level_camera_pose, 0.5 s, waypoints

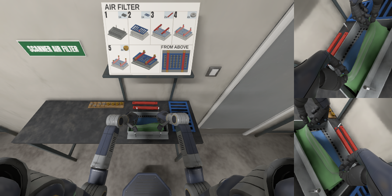R 99 675 357, 0 100 0, -50 0 87, 1, tips 14 49 122, 21 63 126, 4 68 124, -13 61 122, -28 63 109. L -92 685 352, 0 100 0, -51 0 -86, 1, tips 14 -43 123, 22 -54 126, 4 -65 124, -12 -54 122, -28 -56 109. Base. Head 0 49. Camera 789, 0 75 66, 100 0 0
R525669339500600500450500587001t500500500i500500500m500500500r500500500l500500500 L477671338500600500449500414001t500500500i500500500m500500500r500500500l500500500 B500500500 E500500

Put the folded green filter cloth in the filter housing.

R525672343498600503452496588000t502510496i499491497 L477674342502600503451504413000t502488495i498513495l500499500
